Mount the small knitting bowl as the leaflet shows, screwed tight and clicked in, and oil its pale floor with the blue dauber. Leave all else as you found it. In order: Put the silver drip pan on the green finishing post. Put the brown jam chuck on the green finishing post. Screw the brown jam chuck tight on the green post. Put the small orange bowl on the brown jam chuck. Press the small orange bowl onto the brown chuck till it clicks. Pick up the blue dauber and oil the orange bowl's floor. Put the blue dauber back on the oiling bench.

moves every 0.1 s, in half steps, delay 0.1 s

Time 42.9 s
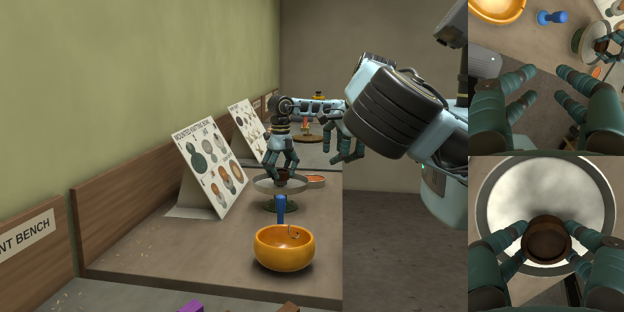C513 R538591565500600500592500540039t519473630i519528631m481528631r481473631e612545583 L561554478484585550476447581021t518519631i519481632m481481631r481519631e551517377

R503498499502654501500
R503498499502654501500e497498501
R503498499502654501500
R503498499500654500500
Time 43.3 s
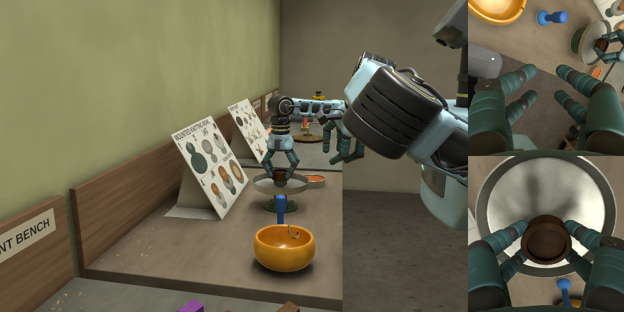C513 R538591565500600500590500456039t519473630i519528631m481528631r481473631e612545583 L561554478484585550476447581021t518519631i519481632m481481631r481519631e551517377

R504498498500654500500
R504498498500654500500
R502498497500654500500e496498500
R502498497501654498500
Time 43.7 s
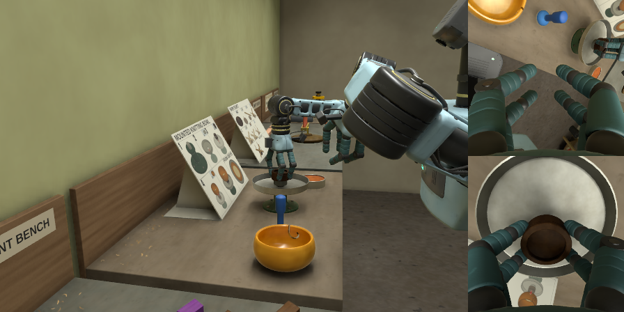C513 R538591565500600500514500401039t519473630i519528631m481528631r481473631e613545583 L561554478484585550476447581021t518519631i519481632m481481631r481519631e551517377

R502498497501656498500
R502498497500654500500
R502498497500646500500
R502498497500606500500
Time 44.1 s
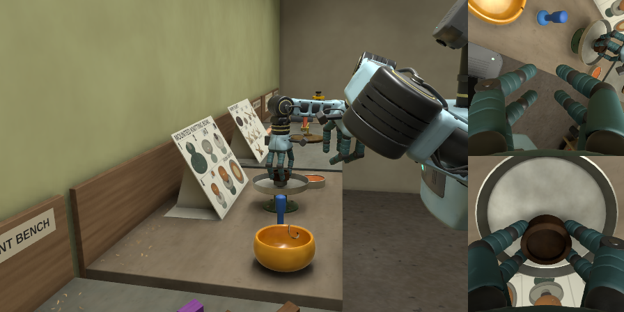C513 R538591565500600500434500424039t519473630i519528631m481528631r481473631e613545583 L561554478484585550476447581021t518519631i519481632m481481631r481519631e551517377

R502498497500560500500
hold
hold
hold
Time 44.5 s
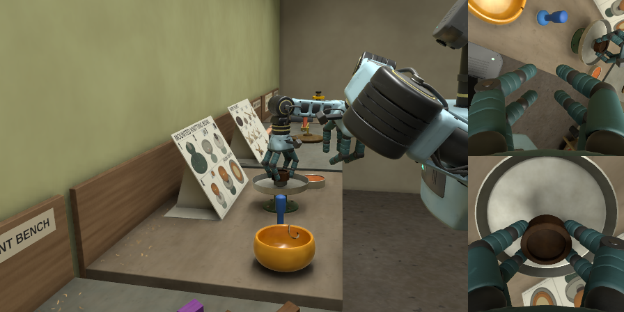C513 R538591565500600500417500444039t519473630i519528631m481528631r481473631e613545583 L561554478484585550476447581021t518519631i519481632m481481631r481519631e551517377

hold
Rt500517495i501473490m501473490r501527490
R502496497500498500500t500501500i500501500m500501500r500501500
Rt500498500i500502500m500502500r500498500
R502496497500488500500t500496500i500504500m500504500r500496500
R502496497500450500500t499491500i500508500m500508500r500491500e497494501
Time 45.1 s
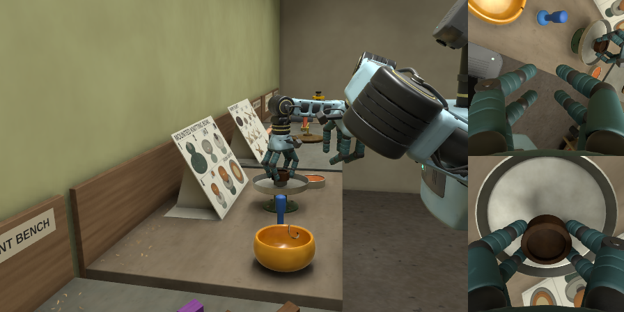C513 R538591565500600500418500443045t519470630i519531631m481531631r481470631e613545583 L561554478484585550476447581021t518519631i519481632m481481631r481519631e551517377

R501496498501404498500t499490501i500509500m500509500r500491500
R501498498501368498500t499493501i500506500m500507500
R501498498500352500500t500498500i500502500m500503500r500497500
R501498498500348500500
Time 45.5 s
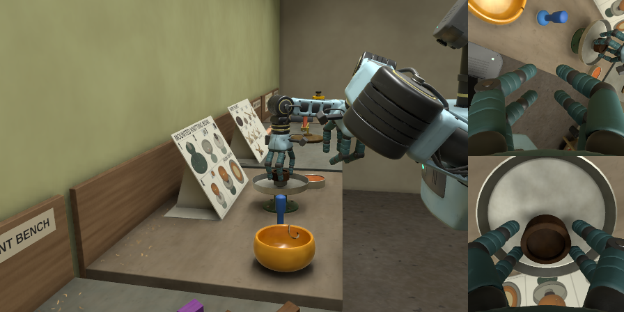C513 R538591565500600500456500410061t519461631i519538631m481538631r481462631e612545583 L561554478484585550476447581021t518519631i519481632m481481631r481519631e551517377

R503498499500346500500t500501500
R503498499500346500500
R502498497500346500500e499496502
R502498497500346500500
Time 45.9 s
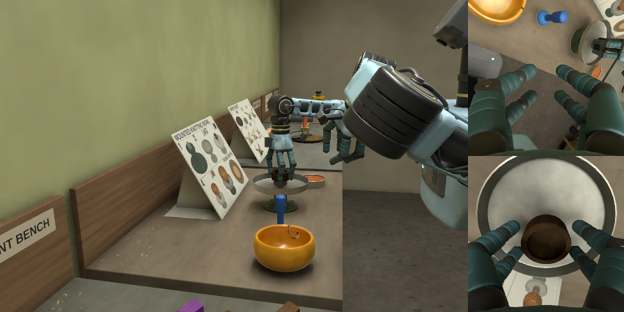C513 R538591565500600500540500408060t519462631i519538631m481538631r481462631e612545583 L561554478484585550476447581021t518519631i519481632m481481631r481519631e551517377

R501498498500346500500
R501498498500346500500
R501498498500346500500
R502498497500346500500
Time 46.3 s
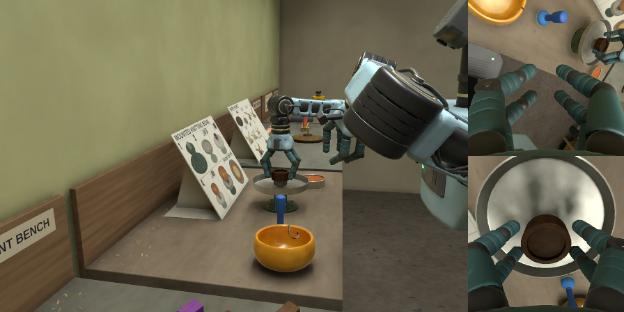C513 R538591565500600500598500481060t519462631i519538631m481538631r481462631e612545583 L561554478484585550476447581021t518519631i519481632m481481631r481519631e551517377

R502498497500346500500
R504500498500344500500e499496502
R503500499500344500500
R503498499499346502500
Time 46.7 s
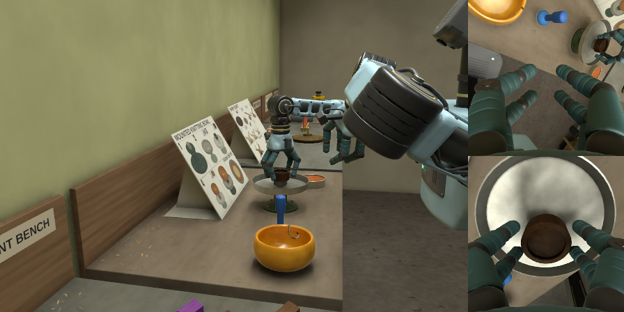C513 R538591565501600500578499563060t519462631i519538631m481538631r481462631e612545583 L561554478484585550476447581021t518519631i519481632m481481631r481519631e551517377

R501498498499346502500
R501498498500346500500
R501498498500346500500
R501498498500346500500
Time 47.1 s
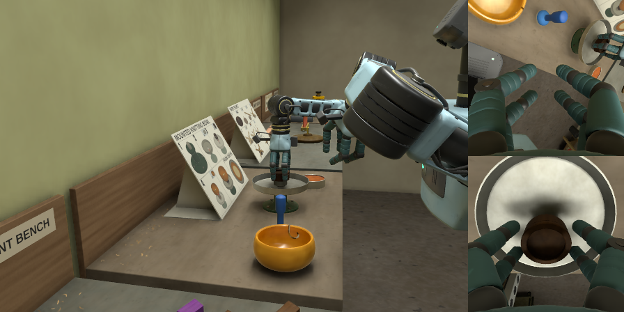C513 R538591565500600500502500600060t519462631i519538631m481538631r481462631e612545583 L561554478484585550476447581021t518519631i519481632m481481631r481519631e551517377

R501498498500346500500e499496502
R503498499500346500500
R503498499500346500500
R503498499500346500500
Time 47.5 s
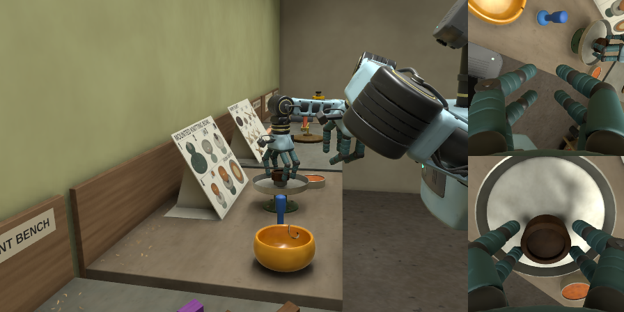C513 R538591565500600500425500567060t519462631i519538631m481538631r481462631e612545583 L561554478484585550476447581021t518519631i519481632m481481631r481519631e551517377

R502498497500354500500
R501498498500394500500
R501498498500440500500
hold
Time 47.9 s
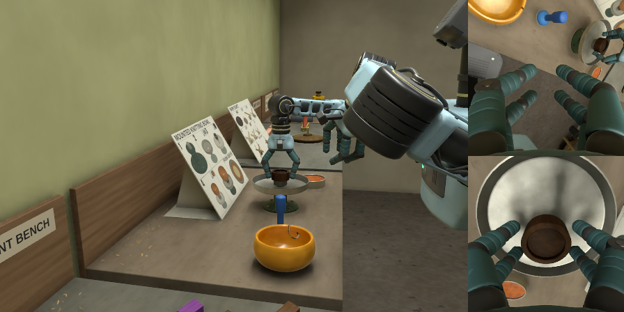C513 R538590565500600500400500507060t519462631i519538631m481538631r481462631e612545583 L561554478484585550476447581021t518519631i519481632m481481631r481519631e551517377

hold
hold
hold
Rt500505500i500495500m500495500r500505500
R502500497500502500500
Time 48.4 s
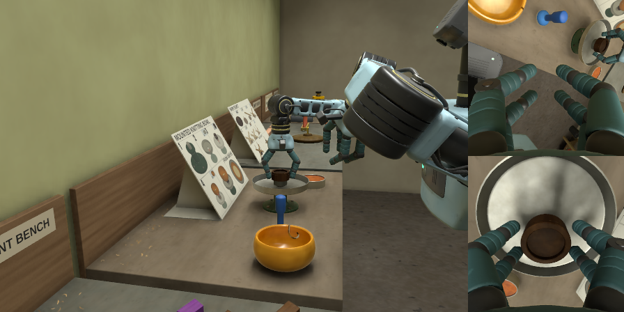C513 R538590565500600500400500504060t519462631i519538631m481538631r481462631e612545583 L561554478484585550476447581021t518519631i519481632m481481631r481519631e551517377

R502500497500504500500t500505500i500495500m500495500r500505500
Rt500505500i500495500m500495500r500505500
R501500498500504500500t500505500i500495500m500495500r500505500
R503500499500510500500t500505500i500495500m500495500r500505500
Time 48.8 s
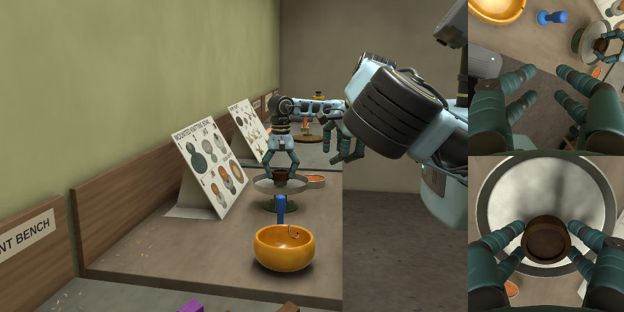C513 R538591565500600500400500506046t519470631i519532631m481532631r481468631e612545583 L561554478484585550476447581021t518519631i519481632m481481631r481519631e551517377

R503500499500550500500t500500501i500495500m500495500r500505500
R501500498500596500500t500501500i500499500m500499500r500501500
R501500498500632500500t500514496i500479495m500479495r500520495e497496501
R501500498500648500500t500528490i500462484m500461484r500538484
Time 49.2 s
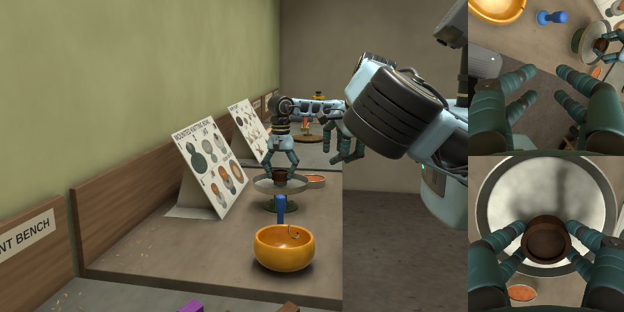C513 R538591565500600500411500545042t519471631i519529631m481530631r481470631e612545583 L561554478484585550476447581021t518519631i519481632m481481631r481519631e551517377

R503500499502652501500t500535484i500451472m500451472r500549472
R503498499500654500500
R501498498500654500500t499532485r500547473
R501498498500654500500
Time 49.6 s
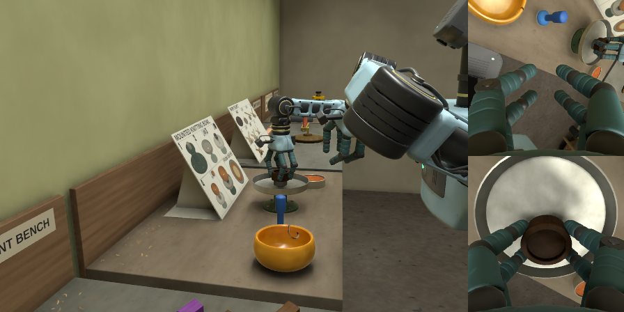C513 R538591565500600500476500597038t520473630i519528631m481528631r481472631e612545583 L561554478484585550476447581021t518519631i519481632m481481631r481519631e551517377

R501498498500654500500
R503498499500654500500e499496502
R503498499500654500500
R503498499502654501500
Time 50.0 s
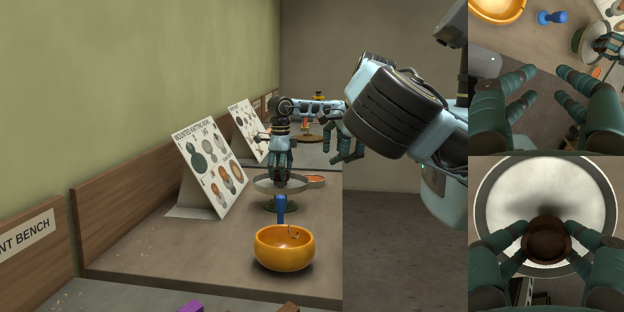C513 R538591565501600500558500581038t520473630i519528631m481528631r481472631e612545583 L561554478484585550476447581021t518519631i519481632m481481631r481519631e551517377

R503498499502654501500
R503498499502654501500
R504498498502654501500
R504498498502654501500
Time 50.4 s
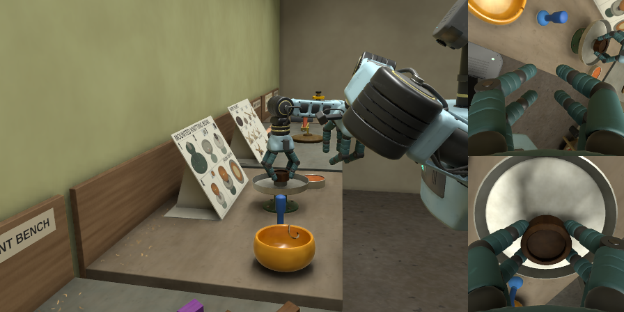C513 R538591565500600500600500509038t520473630i519528631m481528631r481472630e612545583 L561554478484585550476447581021t518519631i519481632m481481631r481519631e551517377

R502498497500654500500e497496501
R502498497500654500500
R502498497502654501500
R502498497502654501500
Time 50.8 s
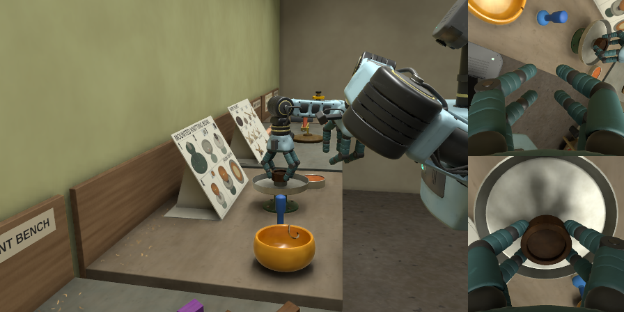C513 R538591565500600500571500430038t520473630i519528631m481528631r481472630e612545583 L561554478484585550476447581021t518519631i519481632m481481631r481519631e551517377

R502498497502654501500
R502498497500654500500
R501498498500654500500
R501498498500654500500e497496501
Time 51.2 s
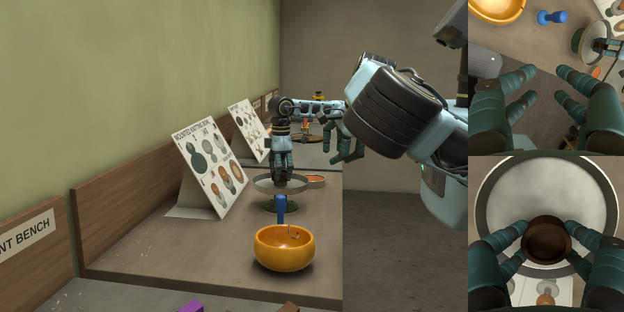C513 R538592565500600500493500400038t520473630i519528631m481528631r481472630e613545583 L561554478484585550476447581021t518519631i519481632m481481631r481519631e551517377

R502498497501654498500
R501498498501646498500
R501498498501606498500
R501498498500560500500
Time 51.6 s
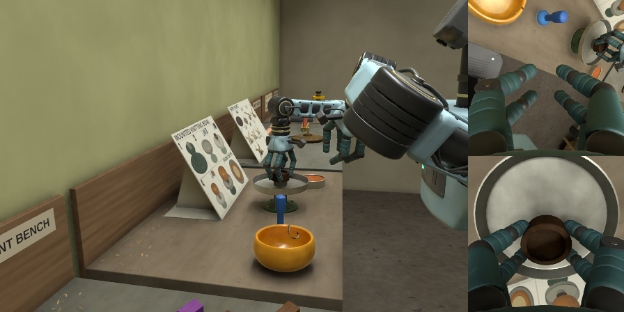C513 R538592565500600500428500431038t520473630i519528631m481528631r481472630e612545583 L561554478484585550476447581021t518519631i519481632m481481631r481519631e551517377

hold
hold
hold
hold
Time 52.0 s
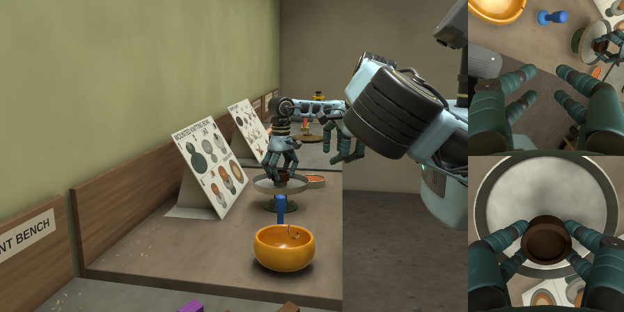C513 R538592565500600500417500444039t520473630i519528631m481528631r481472631e613545583 L561554478484585550476447581021t518519631i519481632m481481631r481519631e551517377

R501496498t499517495i501473490m501473490r501527491
R501496498501498498500t500501500i500501500m500501500r500501500
Rt500498500i500502500m500502500r500498500
R501496498500488500500t500496500i500504500m500504500r500496500
R502496497500450500500t500491500i500508500m500508500r500492500
R502496497500404500500t499490500i500509500m500509500r500491500
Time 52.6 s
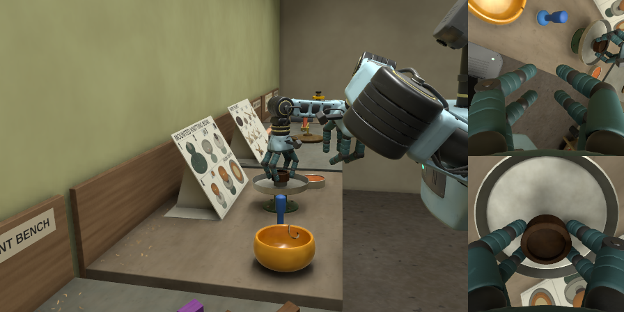C513 R538591565500600500422500438049t520468630i519533631m481532631r481468631e612545583 L561554478484585550476447581021t518519631i519481632m481481631r481519631e551517377

R504498498500368500500i500506500m500506500r500494500
R501498498500352500500t499498501i500502500
R501498498500348500500e497496501
R501498498500346500500
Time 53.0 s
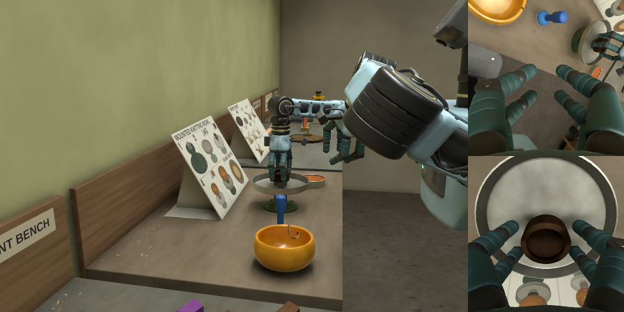C513 R538591565500600500487500401061t519462631i519538631m481538631r481462631e612545583 L561554478484585550476447581021t518519631i519481632m481481631r481519631e551517377

R502498497500346500500
R504498498500346500500
R504498498500346500500
R503498499500346500500
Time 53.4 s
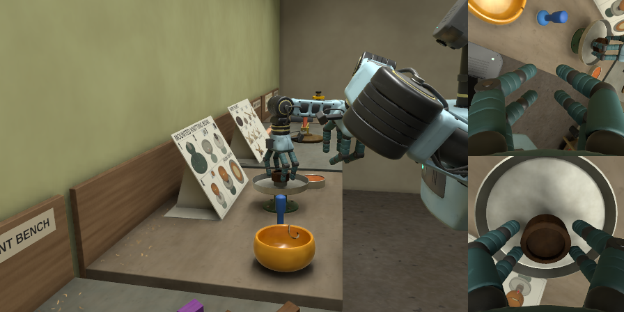C513 R538591565500600500559500419060t519462631i519538631m481538631r481462631e612545583 L561554478484585550476447581021t518519631i519481632m481481631r481519631e551517377

R501498498500346500500
R501500498500346500500e497496501
R501500498500346500500
R501498498499346502500
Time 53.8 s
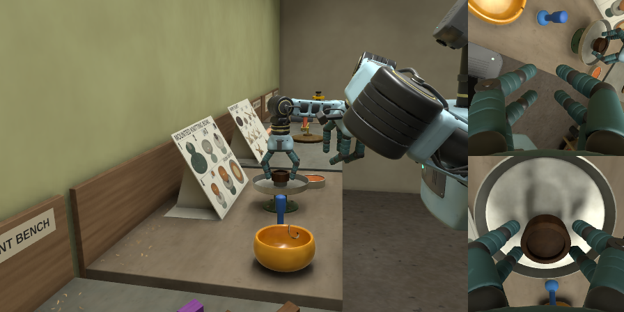C513 R538591565501600500600499503060t519462631i519538631m481538631r481462631e612545583 L561554478484585550476447581021t518519631i519481632m481481631r481519631e551517377

R501498498499346502500
R502498497500346500500
R504498498500346500500
R502498497500346500500
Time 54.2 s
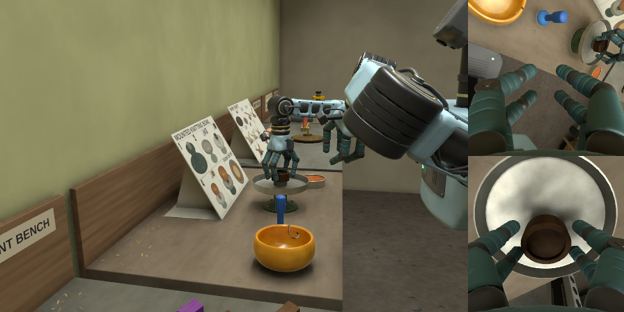C513 R538591565501600500563500578060t519462631i519538631m481538631r481462631e612545583 L561554478484585550476447581021t518519631i519481632m481481631r481519631e551517377

R501498498500346500500e499496502
R501500498500346500500
R503498499500346500500
R503498499500346500500
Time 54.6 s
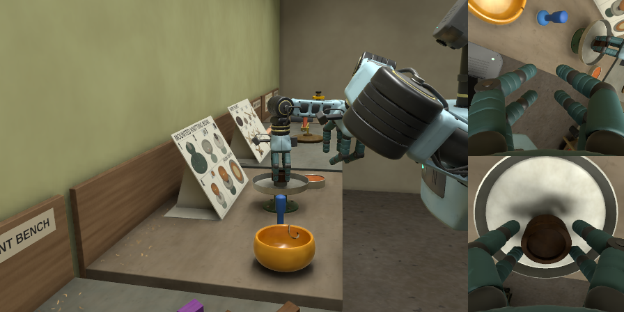C513 R538591565500600500481500598060t519462631i519538631m481538631r481462631e612545583 L561554478484585550476447581021t518519631i519481632m481481631r481519631e551517377

R503498499500346500500
R501498498500346500500
R501498498498346499500
R501498498498354499500
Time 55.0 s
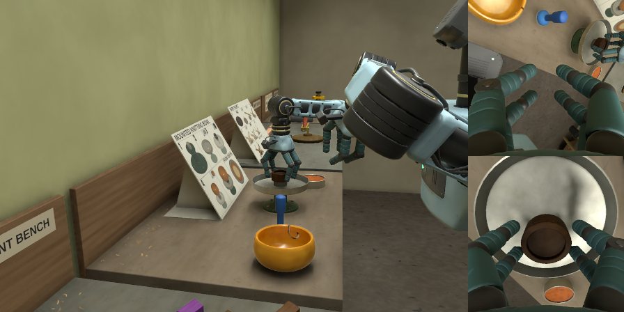C513 R538591565500600500413500549060t519462631i519538631m481538631r481462631e612545583 L561554478484585550476447581021t518519631i519481632m481481631r481519631e551517377

R501500498500394500500
R501500498500440500500
Re497494501
hold
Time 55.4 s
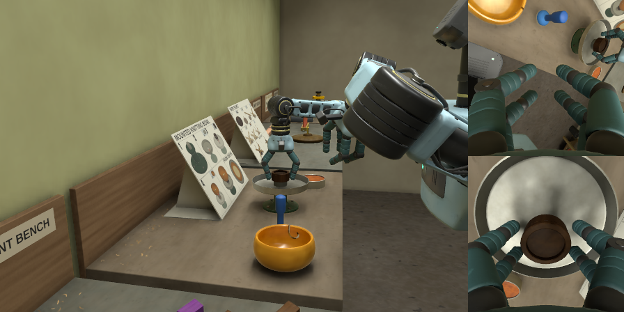C513 R538591565500600500400500506060t519462631i519538631m481538631r481462631e612545583 L561554478484585550476447581021t518519631i519481632m481481631r481519631e551517377

hold
hold
hold
R504498498500502500500t500505500i500495500m500495500r500505500
hold
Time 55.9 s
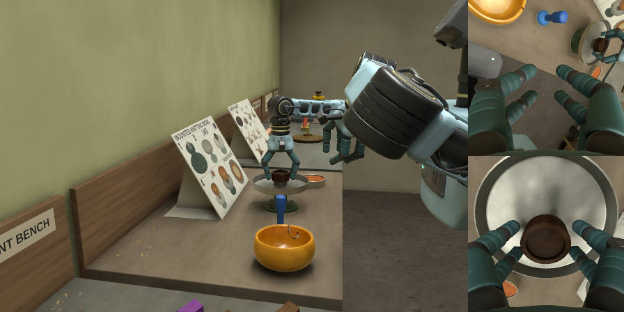C513 R538591565500600500400500505059t519463631i519538631m481538631r481462631e612545583 L561554478484585550476447581021t518519631i519481632m481481631r481519631e551517377

Rt500505500i500495500m500495500r500505500
R501500498500504500500t500505500i500495500m500495500r500505500
Rt500505500i500495500m500495500r500505500
R501500498500512500500t500505500i500495500m500495500r500505500
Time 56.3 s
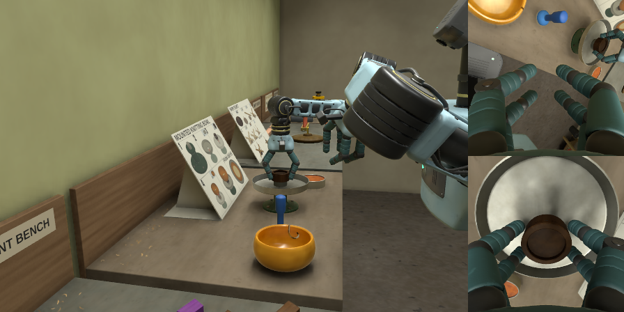C513 R538591565500600500400500506048t519469631i519532631m481532631r481468631e612545583 L561554478484585550476447581021t518519631i519481632m481481631r481519631e551517377

R501500498500550500500t500501500i500495500m500495500r500505500
R501500498502596501500t500502500i500499500m500499500r500501500
R501500498502632501500t500515496i500479495m500479495r500520495
R502500497502646501500t500528490i500462484m500461484r500538484
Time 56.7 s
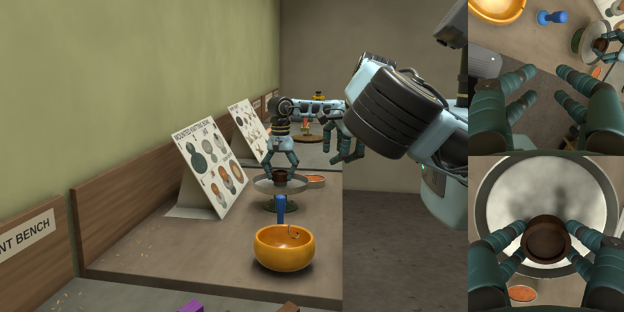C513 R538592565500600500411500546043t519471631i519530631m481529631r481471631e612545583 L561554478484585550476447581021t518519631i519481632m481481631r481519631e551517377

R501500498500652500500t500535483i500451472m500451472r500549472
R501498498500652500500t500534484e499496502
R501498498500654500500
R501498498502654501500
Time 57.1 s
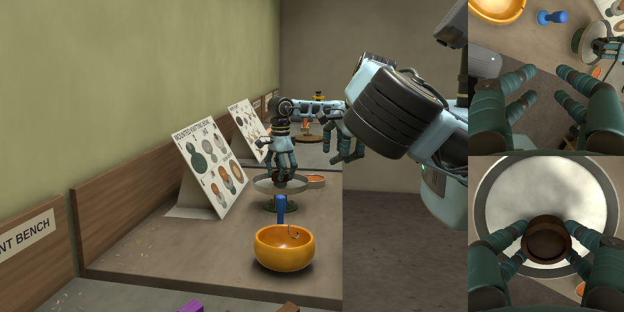C513 R538592565501600500466500594039t520473630i519528631m481528631r481473631e612545583 L561554478484585550476447581021t518519631i519481632m481481631r481519631e551517377

R501498498501654503500t499532485
R501498498501654503500
R501498498499654502500
R503498499500654500500
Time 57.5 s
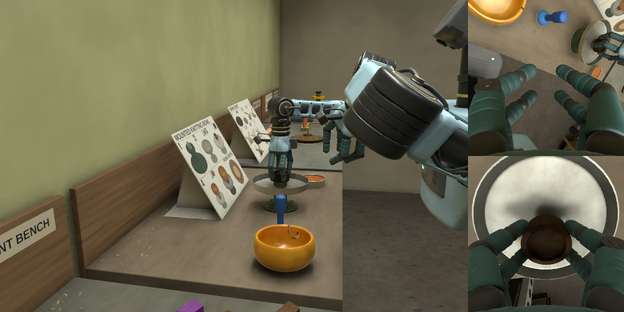C513 R538592565500600500558500581039t520473630i519528631m481528631r481473631e612545583 L561554478484585550476447581021t518519631i519481632m481481631r481519631e551517377

R503498499500654500500
R503498499502654501500e499494502
R503498499502654501500
R503498499502654501500
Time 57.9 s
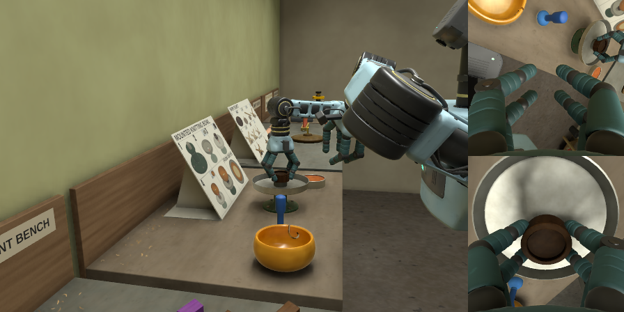C513 R538592565501600500598499519039t520473630i519528631m481528631r481473631e612545583 L561554478484585550476447581021t518519631i519481632m481481631r481519631e551517377

R503498499502654501500
R503498499502654501500
R503498499502654501500
R504498498502654501500
